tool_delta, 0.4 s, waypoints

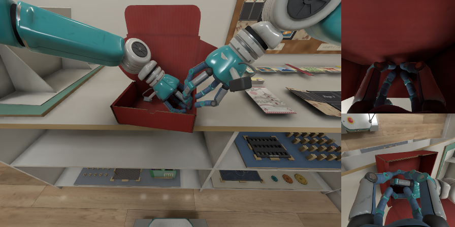R 59 165 254, -56 82 13, -45 -43 78, 38, tips 0 -26 123, 26 0 123, 0 26 124, -26 0 123. L 53 243 306, 70 70 -13, -36 51 78, 18, tips 0 15 122, 15 0 122, 0 -17 123, -16 0 123. Base. Head 0 42. Camera 1064, 0 67 74, 100 0 0

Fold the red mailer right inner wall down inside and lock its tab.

R485524503476516512501t500500500i500500500m500500500r501500500 L504503504499500500520t500516505i516500504m500496501r493500501 B500500500
